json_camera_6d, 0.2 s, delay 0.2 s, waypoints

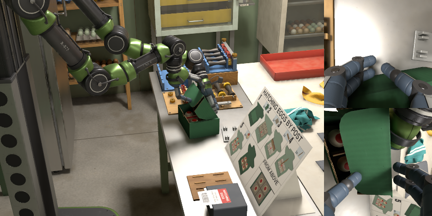R 136 -59 1897, 64 59 50, 73 -67 -15, 50, tips 0 -35 145, 12 32 147, -12 32 147. L 232 4 2024, 41 83 38, 2 41 -91, 8, tips 0 14 146, 12 -12 146, -12 -12 147. Base. Camera 1051, -4 -87 -48
{"right": {"position": [0.136, -0.059, 1.897], "rotation": [-0.242, -0.459, 0.855, 0.731, -0.666, -0.151], "gripper": 0.050, "thumb": [0.000, -0.035, 0.145], "index": [0.012, 0.032, 0.147], "middle": [-0.012, 0.032, 0.147]}, "left": {"position": [0.232, 0.004, 2.024], "rotation": [0.912, -0.382, -0.152, 0.019, 0.407, -0.913], "gripper": 0.008, "thumb": [0.000, 0.014, 0.146], "index": [0.012, -0.012, 0.146], "middle": [-0.012, -0.012, 0.147]}, "base": [0.000, 0.000, 0.000]}

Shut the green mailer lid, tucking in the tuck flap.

{"right": {"position": [0.122, -0.039, 1.914], "rotation": [-0.242, -0.460, 0.854, 0.684, -0.705, -0.186], "gripper": 0.019, "thumb": [0.000, -0.015, 0.140], "index": [0.012, 0.016, 0.144], "middle": [-0.012, 0.016, 0.144]}, "left": {"position": [0.232, 0.004, 2.023], "rotation": [0.911, -0.379, -0.163, 0.007, 0.410, -0.912], "gripper": 0.008, "thumb": [0.000, 0.014, 0.146], "index": [0.012, -0.012, 0.147], "middle": [-0.012, -0.012, 0.147]}, "base": [0.000, 0.000, 0.000]}
